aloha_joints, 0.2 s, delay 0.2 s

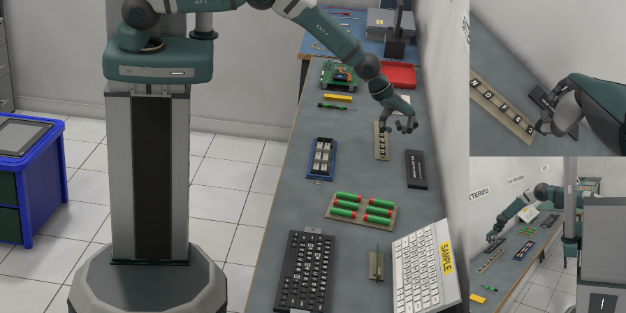R joints -81 70 57 16 0, 157 744 71, 0 -1 -100, 15 99 -1, 15, tips 17 26 106, 18 68 108, 6 44 74. Torso joints 724. Base. Camera 1918 196 922, -88 4 -47, 2 100 4
[-1.421, 1.230, 0.992, 0.280, -0.005, 0.15, 0.017, 0.026, 0.106, 0.018, 0.068, 0.108, 0.006, 0.044, 0.074, 0.724, 0.000, 0.000, 0.000]

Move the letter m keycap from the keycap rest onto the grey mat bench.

[-1.431, 1.237, 0.978, 0.282, -0.001, 0.15, 0.017, 0.026, 0.106, 0.017, 0.068, 0.108, 0.006, 0.044, 0.075, 0.724, 0.000, 0.000, 0.000]
